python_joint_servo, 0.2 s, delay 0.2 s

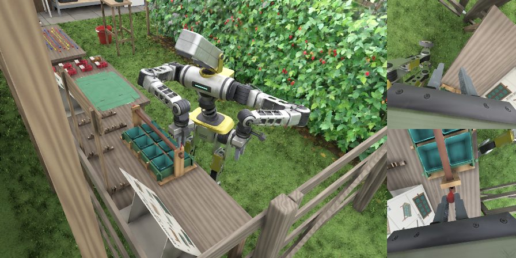R joints 107 -4 -98 71 -71 87 4, 434 91 239, 0 1 -100, -93 36 1, 14. L joints 111 84 -99 125 99 -99 -51, 326 343 224, 0 0 -100, 100 -4 0, 34. Torso joints 466. Base. Camera 1265 644 1105, -68 -40 -61, -53 84 4
right.servo_j([1.870, -0.073, -1.706, 1.234, -1.233, 1.519, 0.078])
right.gripper.move(0.014)
left.servo_j([1.938, 1.463, -1.721, 2.173, 1.728, -1.722, -0.894])
left.gripper.move(0.034)
torso.move(0.466)
base.move(0.000, 0.000, 0.000)

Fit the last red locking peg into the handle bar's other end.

right.servo_j([1.859, -0.071, -1.714, 1.246, -1.241, 1.504, 0.085])
right.gripper.move(0.000)
